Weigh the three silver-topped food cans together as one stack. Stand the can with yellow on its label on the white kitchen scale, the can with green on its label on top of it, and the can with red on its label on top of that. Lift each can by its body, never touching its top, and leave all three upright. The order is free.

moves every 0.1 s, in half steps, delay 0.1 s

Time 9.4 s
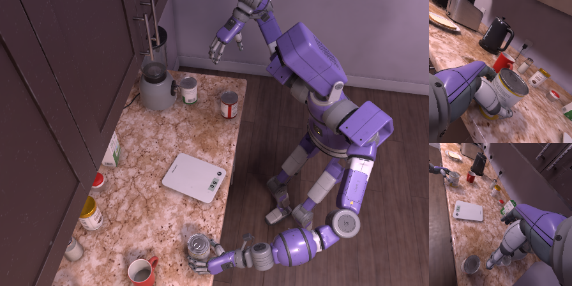C554 R514747531501600500419501442096t515488623i521606624m504606625r487607622e548746603 L489829374431539561566500575072t515498624i521411625m504410625r488411622e608804388

Li500499500m500505500r500505500
Lt500487500i500504500m500501500r500504500
Lt501470498i500513500m500504500
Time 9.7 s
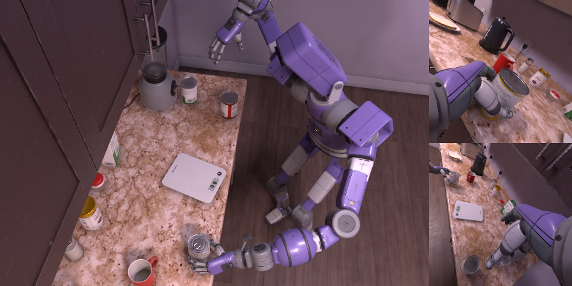C554 R514747531501600500419501442096t515488623i521606624m504606625r487607622e548746603 L489829374431539561566500575072t515499624i521411625m504412625r488413622e608804388

Lt502456493i499522498m500509499r500505500
L500490498t503456492i499523498m500512498r500507500
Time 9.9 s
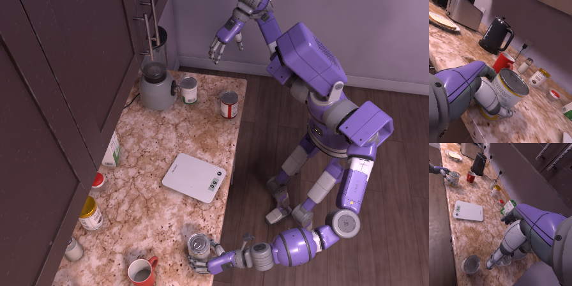C554 R514747531501600500419501442096t515488623i521606624m504606625r487607622e548746603 L489829374431539561566500575068t515495624i521412625m504411625r488412622e608804388

L500472498t503455491i499525497m500514498
L500448506500502500500t503456491
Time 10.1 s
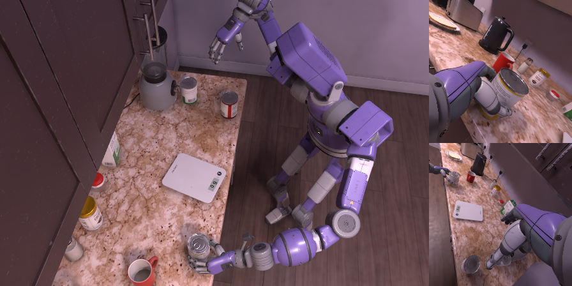C554 R514747531501600500419501442096t515488623i521606624m504606625r487607622e548746602 L489828374431540561566500575067t515495625i520413625m504412625r487413622e609802387

L496426520500506502500
L492430546500514500500
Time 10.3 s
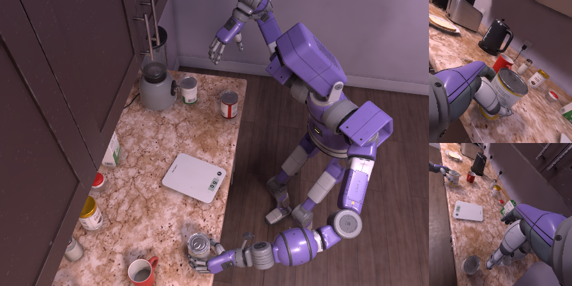C554 R514747531501600500419501442096t515488623i521606624m504606625r487607622e548745602 L489821376432539562567500574067t515495625i520413625m503412625r487413622e610798385

L486450573500522500500
L483476593500528500500e480494504
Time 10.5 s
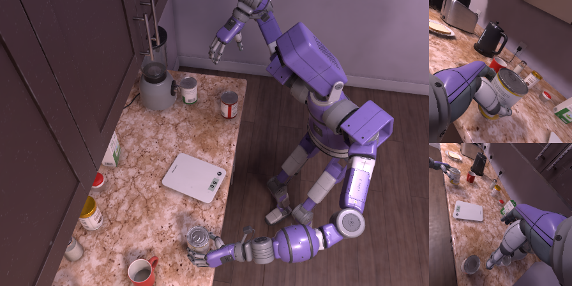C554 R514747531501600500419501442096t515488623i521606624m504606625r487607622e548745603 L488816380435539565571500570067t515495625i520413625m503412625r487413622e609796384

L482494603502532500500e473506512
L482500603502532500500
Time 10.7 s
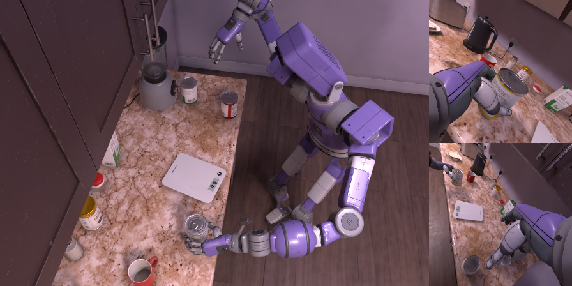C554 R514747531501600500419501442096t515488623i521606624m504606625r487607622e548745602 L486814393445539573580500560067t515495625i520413625m503412625r487413622e606796385

L482504605500532500500
L482504605500532500500
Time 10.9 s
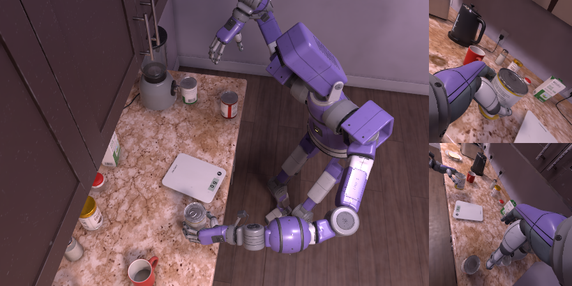C554 R514747531501600500419501442096t515488623i521606624m504606625r487607622e548745602 L484815405454539580586500551067t515495625i520413625m503412625r487413622e602798388

L482504603500532500500
L482502605500532500500
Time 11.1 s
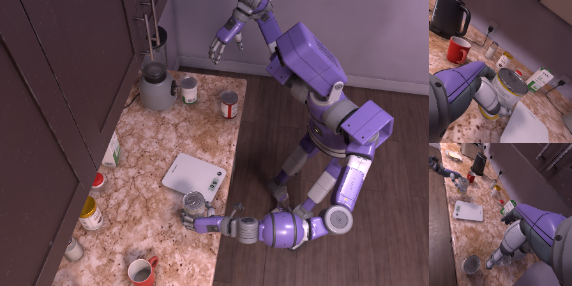C554 R514747531501600500419501442096t515488623i521606624m504606625r487607622e548745602 L483816416463539584592500540067t515495625i520413625m503412625r487413622e597800391

L482502605500530500500e449506532
L482504605500530500500e447504538
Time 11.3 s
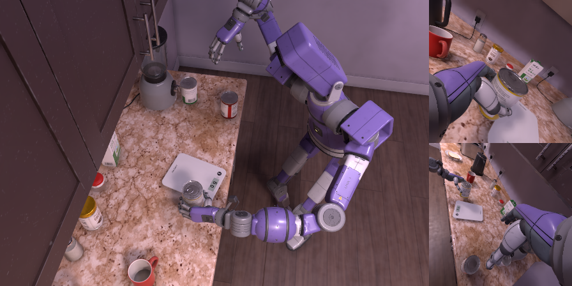C554 R514747531501600500419501442096t515488623i521606624m504606625r487607622e548745602 L481816427473539588595500530067t515495625i520413625m503412625r487413622e592801394

L480504605500532500500t502456490e442504546
L480502599500530500500e442502548
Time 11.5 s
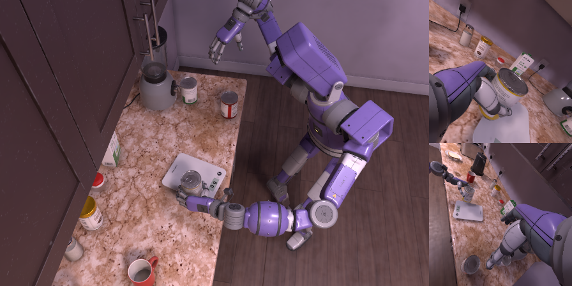C554 R514747531501600500419501442096t515488623i521606624m504606625r487607622e548745603 L480817435480539590598500522067t515495625i520413625m503412625r487413622e586801399

L483504589500526500500e450500544
L488500571500520502500e459498539
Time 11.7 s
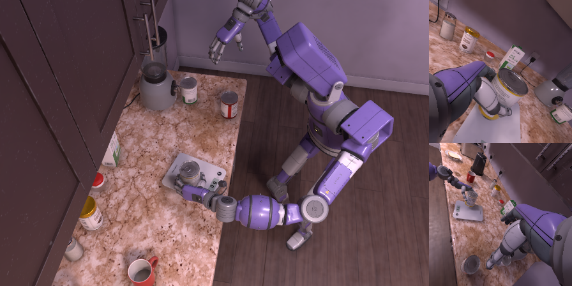C554 R514747531501600500419501442096t515488623i521606624m504606625r487607622e548746602 L478817448492539592600500509067t515494624i520413625m503412625r487413622e580801404

L492500554500516500500e469498534
L495498532500510500500e480496521
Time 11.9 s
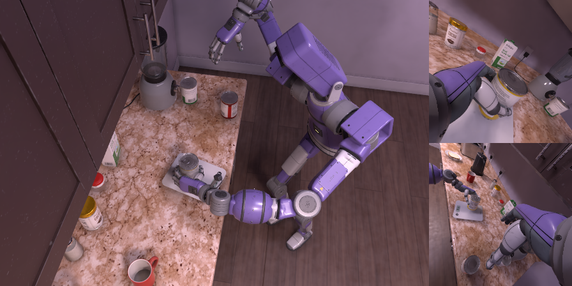C554 R514747531501600500419501442096t515488623i521606624m504606625r487607622e548745602 L477817454498539592600500503067t515494624i520413625m503412625r487413622e577801407

Le491498507
hold
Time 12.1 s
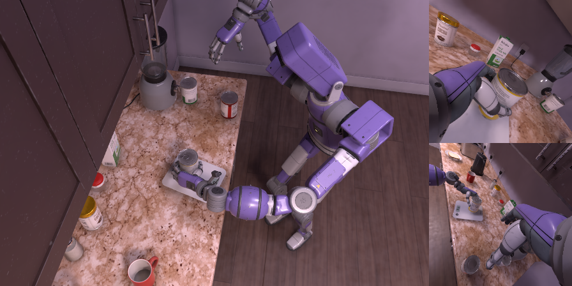C554 R514747531501600500419501442096t515488623i521606624m504606625r487607622e548746602 L477818455499539592600500501067t515494624i520413625m503412625r487413622e576801408

L500498498
hold
